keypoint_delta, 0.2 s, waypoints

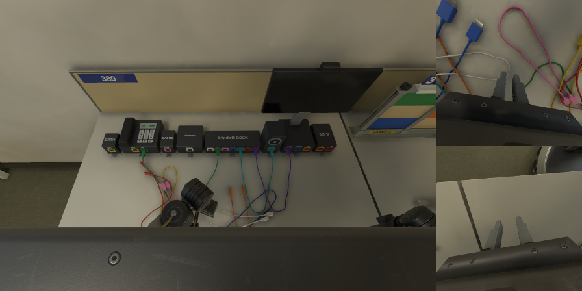R 530 754 80, 0 100 0, -99 0 -17, 30. L -61 785 168, 0 100 0, -94 0 35, 14. Base. Head 0 60. Camera 829, 0 87 50, 100 0 0

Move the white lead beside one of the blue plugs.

R500500500 L499523500501501499501500499 B500500500 E500499
